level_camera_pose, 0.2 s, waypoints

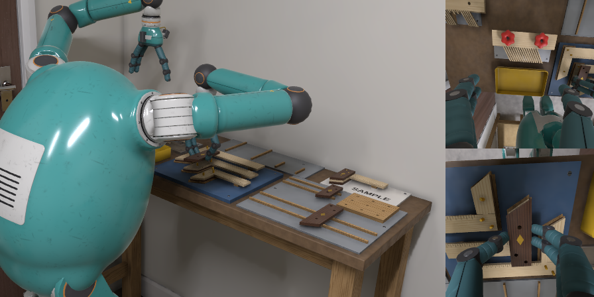R -30 593 1584, -2 100 0, -78 -1 62, 33, tips 0 -25 145, 12 25 146, -12 25 147. L -210 403 1793, 0 100 0, 79 0 -61, 126, tips 0 75 145, 12 -74 147, -12 -74 147. Base. Camera 640, 2 34 94, 100 -5 0
R492648646498600500422499562033t500500500i500500500m500500500 L448601698500600500579500439126t500500500i500500500m500500500 B500500500

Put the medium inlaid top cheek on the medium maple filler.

R492650646498600501422498562018t500513496i500490498m500489497
